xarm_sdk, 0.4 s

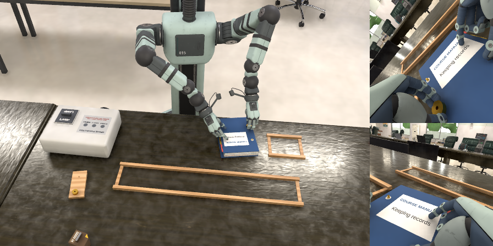R 554 137 44, 0 65 -76, 100 1 1, 35, tips 16 7 105, 14 73 106, 5 37 62, -8 34 54. L 514 254 51, 1 1 -100, -100 -9 -1, 18, tips 12 -24 105, 20 -55 105, 5 -55 105, -8 -34 55. Base. Camera 1609 -94 1170, -71 3 -71, 5 100 0
right.set_servo_cartesian([554.2, 137.1, 44.4, 179.2, -40.3, 91.1])
right.set_gripper_position(370)
right.move_thumb(16.1, 7.0, 104.7)
right.move_index(14.3, 72.7, 105.8)
right.move_middle(5.4, 36.6, 61.5)
right.move_ring(-8.3, 34.3, 53.9)
left.set_servo_cartesian([514.2, 253.5, 50.8, -179.5, 0.3, -84.7])
left.set_gripper_position(194)
left.move_thumb(11.8, -23.6, 104.9)
left.move_index(20.3, -54.6, 105.3)
left.move_middle(4.8, -54.6, 105.4)
left.move_ring(-8.1, -33.9, 55.3)
base.move(0.0, 0.0, 0.0)

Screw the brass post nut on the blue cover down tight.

right.set_servo_cartesian([551.6, 137.7, 34.6, 180.4, -39.4, 90.5])
right.set_gripper_position(406)
right.move_thumb(12.2, 3.9, 104.5)
right.move_index(12.3, 74.0, 105.7)
right.move_middle(5.4, 36.6, 61.7)
right.move_ring(-8.2, 34.3, 53.3)
left.set_servo_cartesian([514.3, 255.7, 49.7, -180.1, 0.3, -127.8])
left.set_gripper_position(15)
left.move_thumb(14.3, -40.6, 99.9)
left.move_index(18.9, -46.3, 103.0)
left.move_middle(4.7, -46.9, 102.5)
left.move_ring(-8.1, -33.9, 51.9)
base.move(0.0, -0.1, 0.0)
